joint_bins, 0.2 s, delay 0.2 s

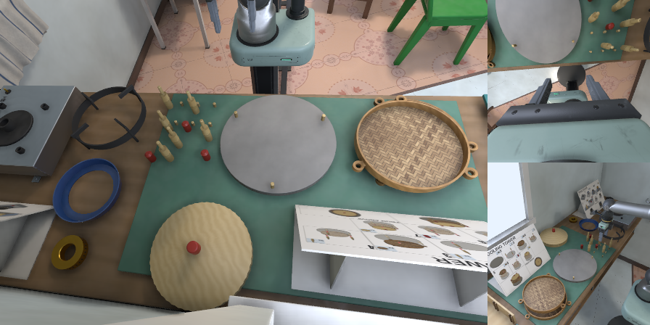R joints -5 -3 -4 102 0 81 1, 418 2 285, 0 0 -100, 0 -100 0, 68. Torso joints 485. Camera 954 124 668, -45 -15 -88, -11 99 -11

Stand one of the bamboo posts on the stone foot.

136 135 119 136 129 113 111 84 128
